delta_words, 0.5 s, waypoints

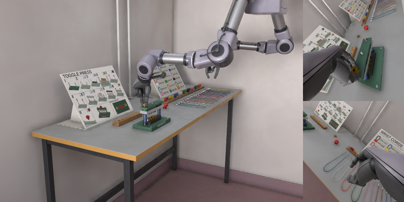R 382 314 2022, -3 99 -13, -97 0 25, 13, tips 15 27 125, 22 67 126, 5 43 74, -11 40 66, -27 38 59. L -33 366 1517, -1 100 -1, 23 -1 -97, 19, tips 15 -29 124, 22 -64 125, 5 -63 124, -12 -43 55, -28 -40 51. Base. Camera 496, 0 23 97, 100 0 0

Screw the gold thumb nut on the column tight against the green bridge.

R away 1 close 1t500500500i500500500m500500500r500500500l500500500 L away 1 cw 64 tipright 1 close 15t502484496i499508498m500506498r500501501l500500500
